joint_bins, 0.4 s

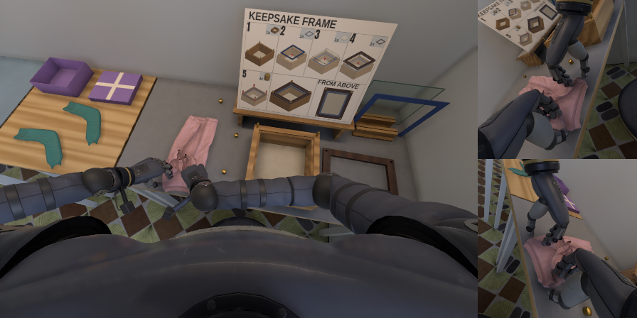R joints 30 4 -92 100 -6 -76 65, 305 157 808, 4 3 -100, 84 55 5, 27, tips 15 26 124, 21 68 125, 4 68 125, -13 68 122, -27 71 109. L joints 12 78 -66 117 37 -13 12, 321 271 808, 3 -4 -100, -67 74 -5, 27, tips 15 -26 124, 21 -68 126, 4 -68 125, -13 -68 122, -28 -70 109. Torso joints 780. Base. Head 0 66. Camera 110 0 1468, 41 0 -91, 0 -100 0

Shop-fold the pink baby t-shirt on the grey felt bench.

126 128 127 122 125 134 129 71 128 128 128 128 128 128 128 128 128 128 128 128 128 128 128 126 124 127 122 126 131 127 72 128 128 128 128 128 128 128 128 128 128 128 128 128 128 128 128 128 128 128 128 128
